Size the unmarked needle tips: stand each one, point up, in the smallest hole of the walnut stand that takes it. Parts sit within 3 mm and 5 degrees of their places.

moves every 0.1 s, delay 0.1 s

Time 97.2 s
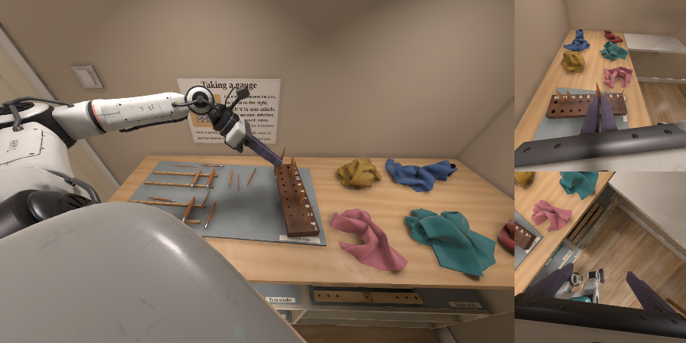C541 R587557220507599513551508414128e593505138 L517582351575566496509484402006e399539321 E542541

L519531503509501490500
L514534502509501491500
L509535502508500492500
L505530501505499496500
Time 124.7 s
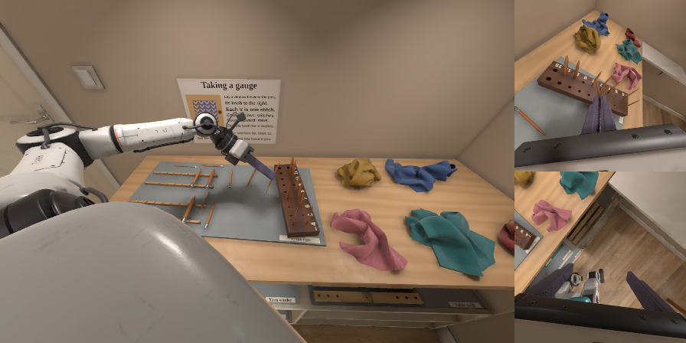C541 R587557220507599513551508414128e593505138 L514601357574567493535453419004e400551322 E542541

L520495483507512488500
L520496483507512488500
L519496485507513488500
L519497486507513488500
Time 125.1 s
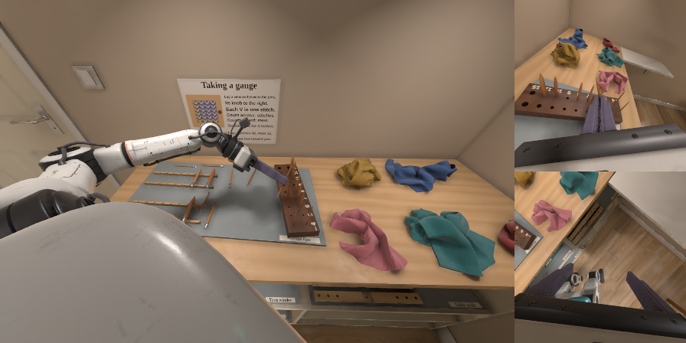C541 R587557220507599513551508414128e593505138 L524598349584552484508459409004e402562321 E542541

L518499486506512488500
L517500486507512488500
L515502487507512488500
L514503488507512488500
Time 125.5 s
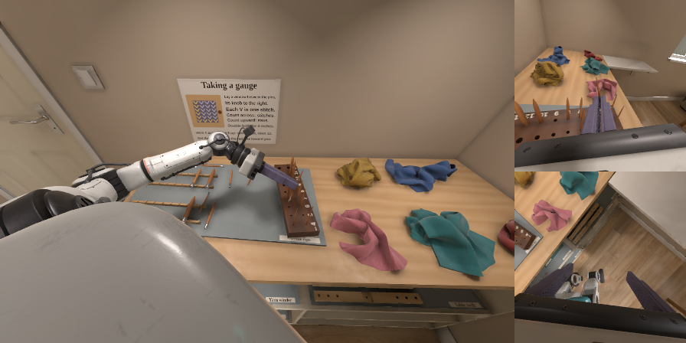C541 R587557220507599513551508414128e593505138 L532598342588538472483470406004e409575319 E542541

L513505489507512489500
L511505491507512489500
L510506492507512489500
L508508493507512489500
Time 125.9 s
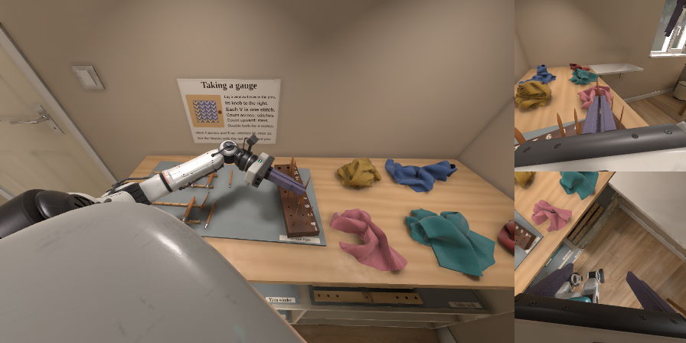C541 R587557220507599513551508414128e593505138 L537600338587526459462484409004e419586318 E542541

L506510495507511489500
L504510496506509491500
L503509497503505495500
L502508499501502499500
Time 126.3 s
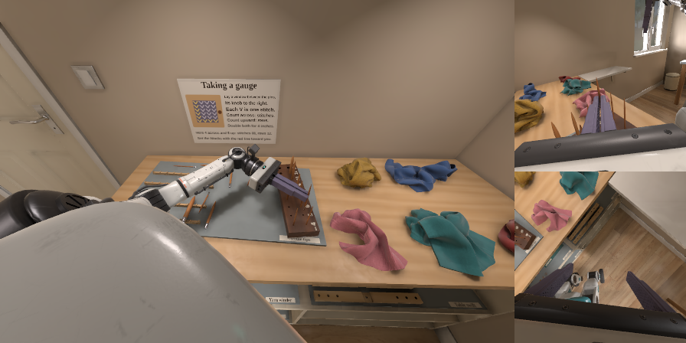C541 R587557220507599513551508414128e593505138 L539604336584517448447499415004e429592318 E542541

L500506500
L500505500
L500503500
hold
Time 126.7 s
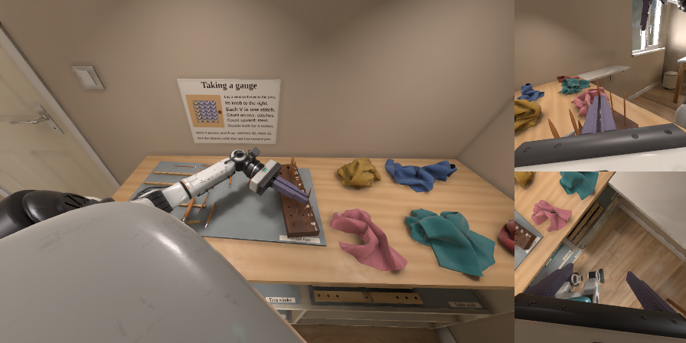C541 R587557220507599513551508414128e593505138 L540607335583518447446500416004e431593317 E542541

hold
L500504500501500500500
L500507499
L500508499
L500507500
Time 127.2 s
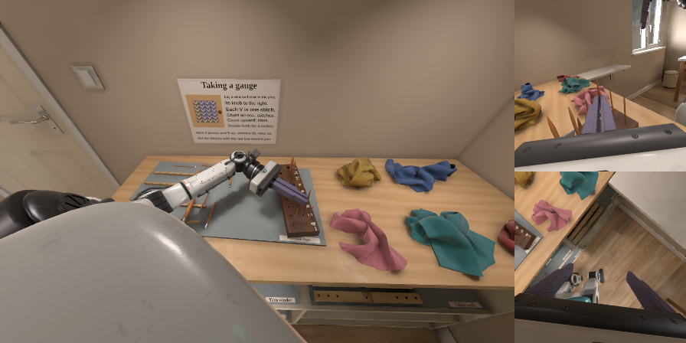C541 R587557220507599513551508414128e593505138 L540608335583518447446500416004e431593317 E542541

L500507500
L500507500
hold
hold
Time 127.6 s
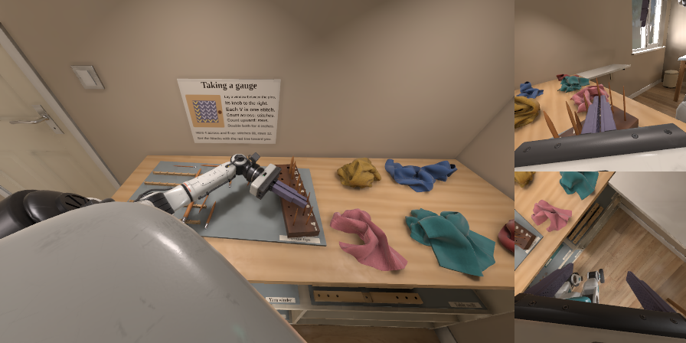C541 R587557220507599513551508414128e593505138 L540611335583518447446500416004e432594316 E542541

hold
L500507500
L500513500
L500513500
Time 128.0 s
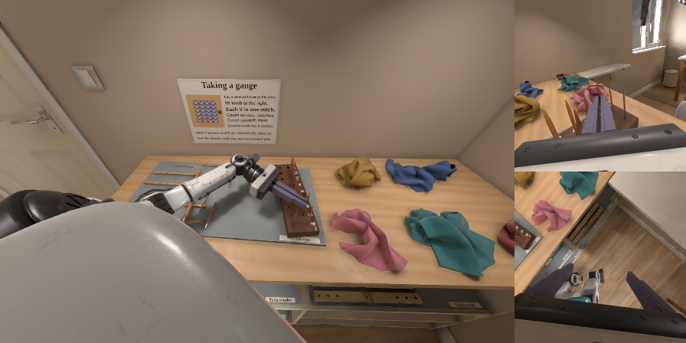C541 R587557220507599513551508414128e593505138 L540612335583518447446500416004e433595316 E542541

L500508500501500500511
L500504500
hold
hold
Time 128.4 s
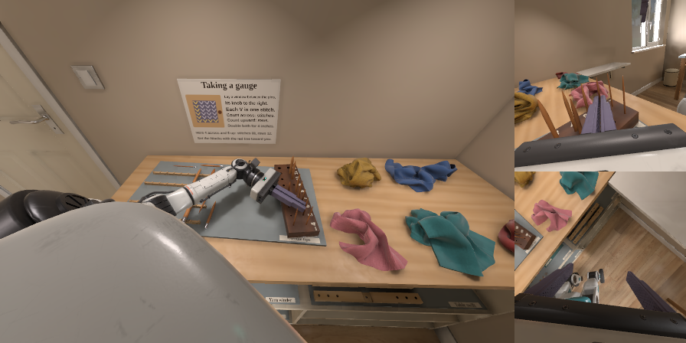C541 R587557220507599513551508414128e593505138 L540616335583518447446501416004e434596316 E542541

hold
hold
hold
hold
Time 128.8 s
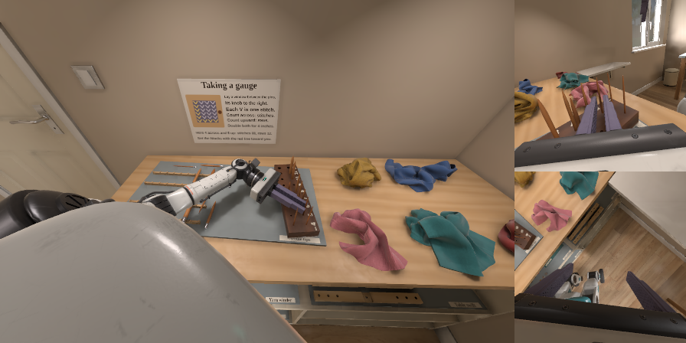C541 R587557220507599513551508414128e593505138 L540616335583518447446501416015e433596316 E542541

L495499503
L489497507
L483496511
L481496512
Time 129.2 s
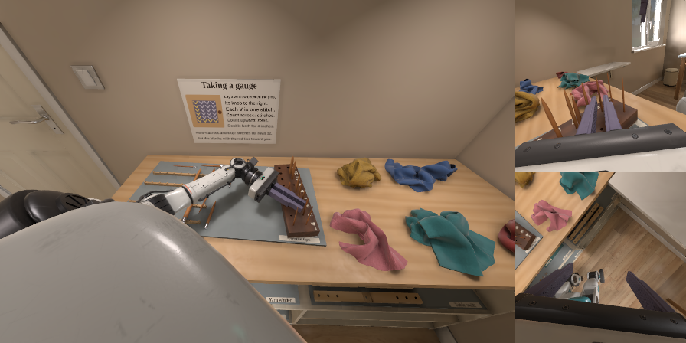C541 R587557220507599513551508414128e593505138 L537616337583518447446501416015e432595316 E542541

L486495509502499500500
L492493504506499499500
L491488504511498498500
L487483505514497498500
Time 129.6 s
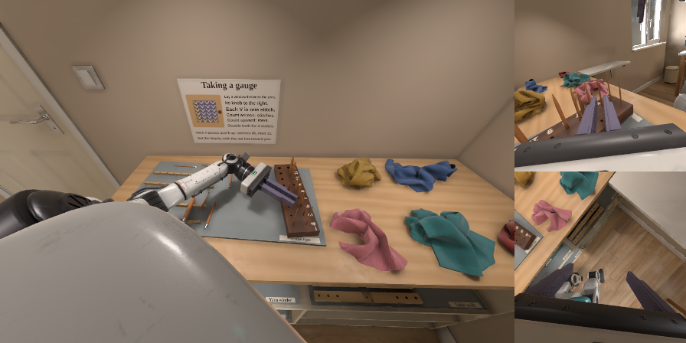C541 R587557220507599513551508414128e593505138 L531613341584520449447505415015e428592317 E542541

L484478505516497499500
L482475505517498499500
L480472505517498500500e473483496
L479469504516499501500e473480497
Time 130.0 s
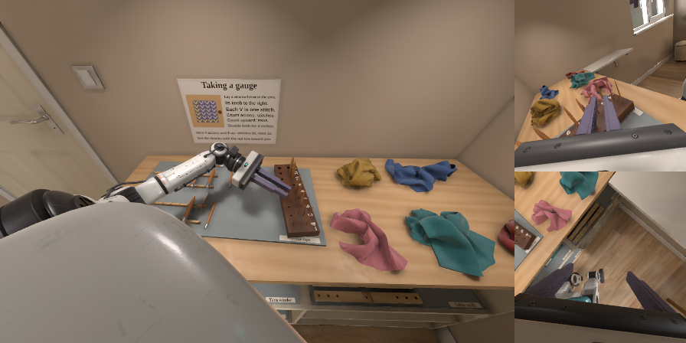C541 R587557220507599513551508414128e593505138 L525604343586530459451526417015e416586315 E542541

L478467504516500502500
L477466504515500504500
L476466503514501507500
L475465503513501509500
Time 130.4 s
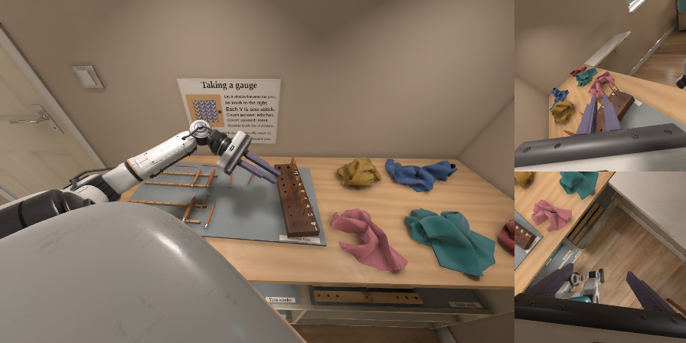C541 R587557220507599513551508414128e593505138 L515590345585542469451544425015e404575314 E542541

L475465503510501512500
L476466502506500515500
L476467502503499516500
L477469502501498516500
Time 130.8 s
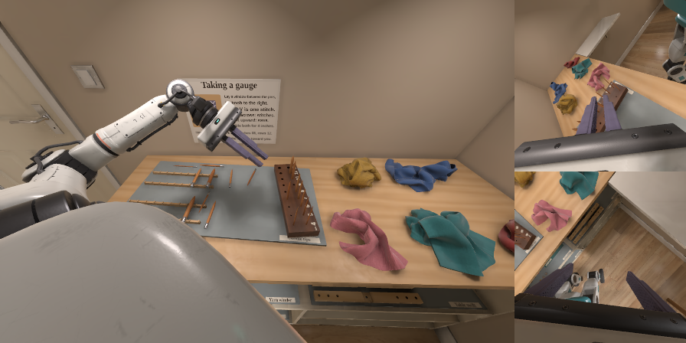C541 R587557220507599513551508414128e593505138 L504574346576561477442546432015e398559317 E542541

L478471502499496516500
L479473501497495516500
L481477501496495515500
L484480501496494515500
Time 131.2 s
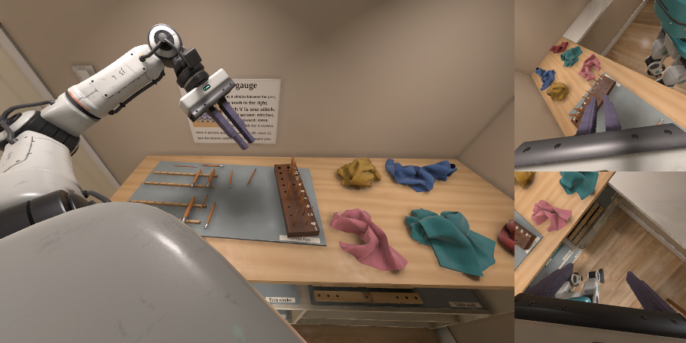C541 R587557220507599513551508414128e593505138 L495563347562576480437532429015e398541321 E542541

L487485500496493514500
L489489499495492514500
L492494499494492514500
L495499499495492512500
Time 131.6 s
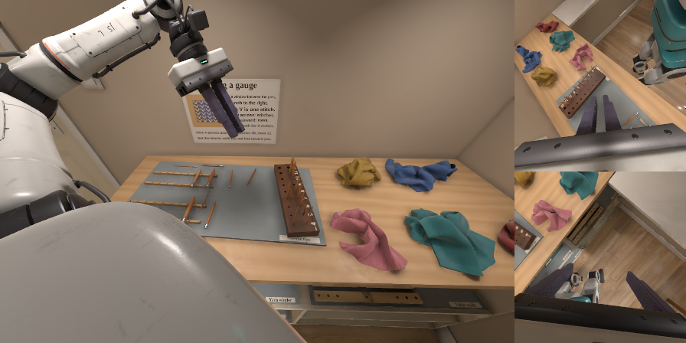C541 R587557220507599513551508414128e593505138 L488554347543588480440511421015e401522321 E542541

L498503499497495507500
L499504499
L500503500
hold
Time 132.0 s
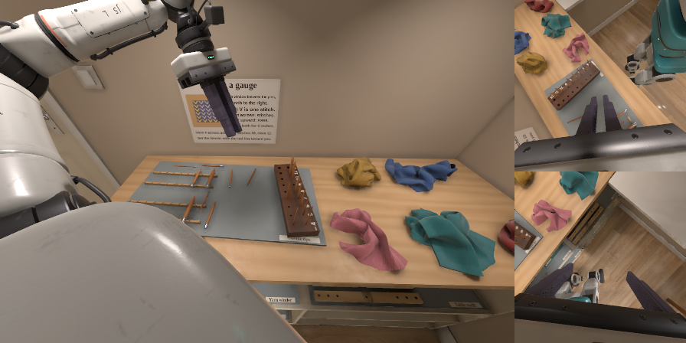C541 R587557220507599513551508414128e593505138 L486555346534591478446500416015e404515321 E542541

hold
hold
hold
B500500495
B500500485
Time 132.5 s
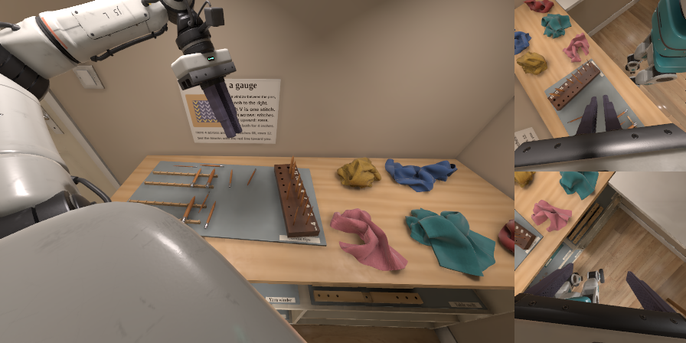C541 R587557220507599513551508414128e593505138 L486555346535591478446500416015e404515321 E542541

B500500474
B500500463
R500500499 L501500500 B500500454
B500500446
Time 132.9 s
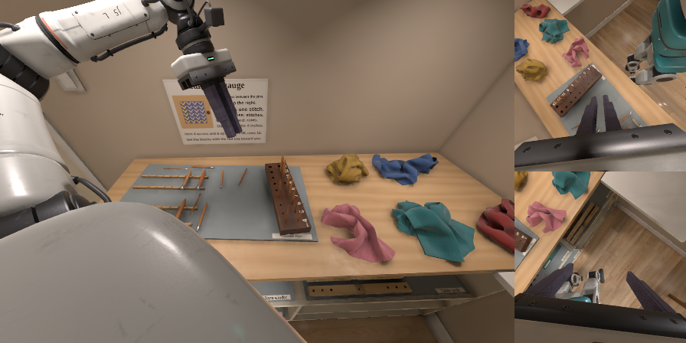C541 R587557220507599513551508414128e593505138 L486555346535591478446501416015e404515321 E542541

B500500438
B500500432
L501500500 B500500427
R500500499 B500500424
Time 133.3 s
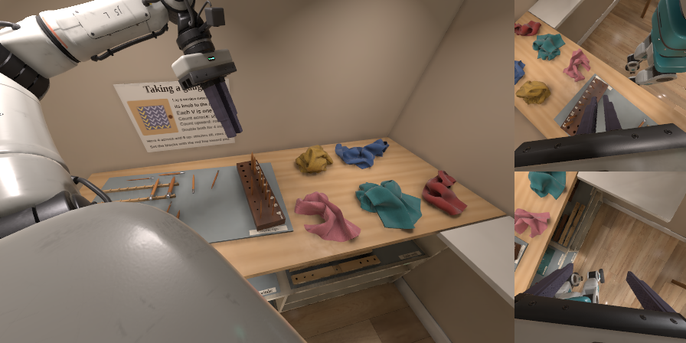C541 R587557220507599514551508414128e593505138 L487555346535591478446500416015e404515321 E542541

B500500422
B500500422
B500500424
B500500426
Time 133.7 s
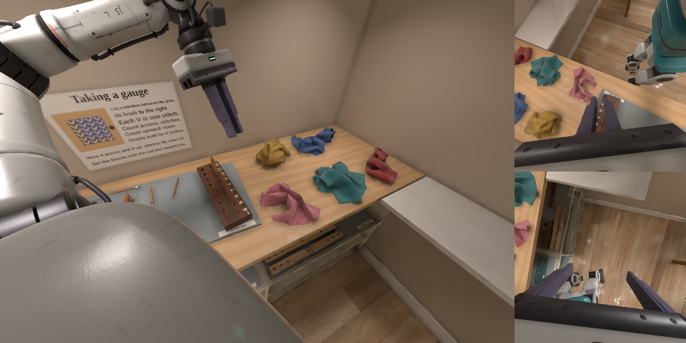C541 R587557219507599514551508414128e593505137 L487555346534591478446500416015e404515321 E542541

B500500430
B500500436
B500500443
R500500501 B500500451
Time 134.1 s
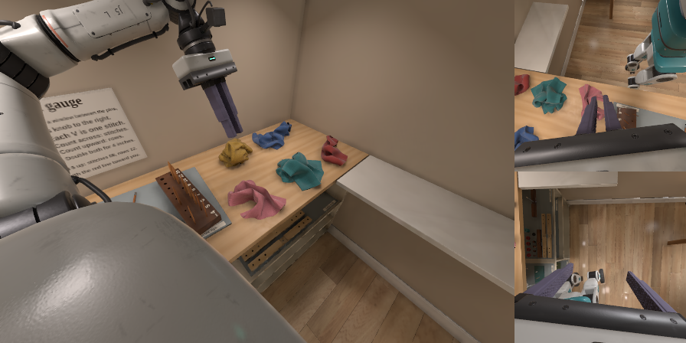C541 R587557219507599514551508414128e593505137 L487555346534591478446500416015e404515321 E542541

L499500500 B500500460
B500500470
L499500500 B500500481
B500500492
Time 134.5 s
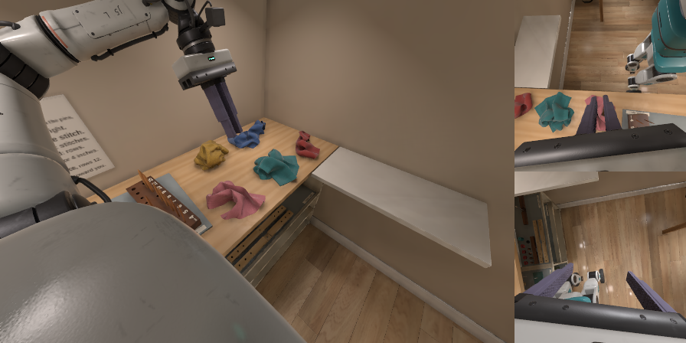C541 R587557220507599514551508414128e593505138 L487555346534591478446500416015e404515321 E542541

R500500501 L499500500
hold
hold
hold
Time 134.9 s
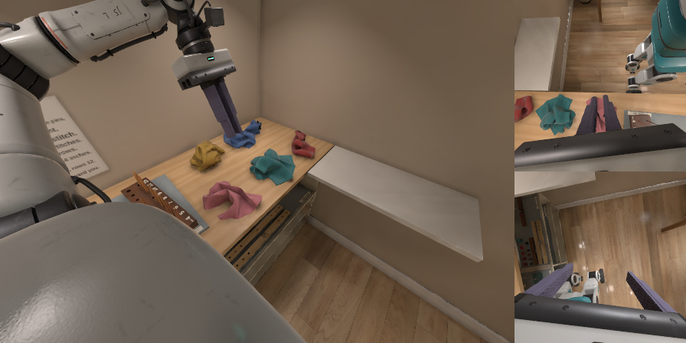C541 R587557220507599513551508414128e593505138 L486555346535591478446500416015e404515321 E542541

hold
B495500500
B484500501
B470500502
B458500503
